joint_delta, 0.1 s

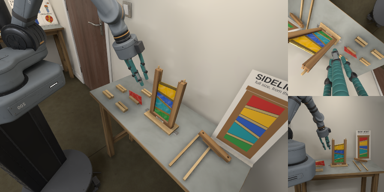R joints -98 76 22 117 -2 20 55, 442 328 215, 36 17 -92, -58 -73 -37, 36. Torso joints 786. Base. Camera 627 -220 591, -23 74 -63, 94 34 7

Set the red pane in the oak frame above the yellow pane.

R507462507515474489771503 B500500500
